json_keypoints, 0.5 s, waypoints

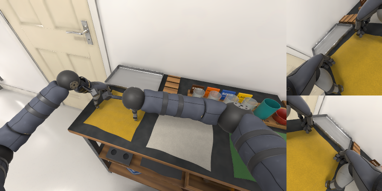R 496 81 36, -1 0 -100, 100 -7 -1, 73, tips 15 3 124, 21 91 125, 4 91 125, -13 91 121, -28 91 108. L 540 264 36, -1 0 -100, -91 41 1, 73, tips 15 -3 125, 21 -91 126, 4 -91 126, -13 -91 122, -27 -92 108. Base. Head 7 46. Camera 130 10 522, 69 8 -72, 12 -99 0
{"right": {"points": [497.7, 80.3, 156.2, 449.7, 83.8, 36.8, 542.7, 77.7, 35.6], "thumb": [14.9, 2.8, 124.2], "index": [20.7, 90.9, 125.0], "middle": [3.9, 91.2, 125.4], "ring": [-12.6, 91.5, 121.4], "little": [-27.7, 91.4, 108.5]}, "left": {"points": [541.6, 263.4, 156.2, 498.0, 282.8, 36.7, 582.9, 245.1, 35.7], "thumb": [14.9, -2.9, 124.8], "index": [21.2, -91.0, 125.8], "middle": [4.4, -90.7, 125.9], "ring": [-12.6, -91.3, 121.9], "little": [-27.3, -91.7, 108.3]}, "base": [0.0, 0.0, 0.000], "head": [0.121, 0.799]}

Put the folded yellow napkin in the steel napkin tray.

{"right": {"points": [478.4, 87.5, 142.5, 431.9, 90.4, 22.4, 525.0, 83.5, 22.5], "thumb": [14.9, 3.5, 124.7], "index": [20.6, 90.5, 125.2], "middle": [3.8, 91.0, 125.4], "ring": [-12.6, 91.8, 121.3], "little": [-28.0, 92.0, 108.3]}, "left": {"points": [524.5, 267.7, 143.2, 482.0, 286.6, 23.3, 566.7, 248.7, 23.2], "thumb": [15.0, -3.0, 124.9], "index": [21.3, -90.9, 125.8], "middle": [4.4, -90.7, 124.9], "ring": [-12.5, -90.7, 121.9], "little": [-27.4, -92.6, 108.1]}, "base": [-0.1, 0.0, 0.000]}
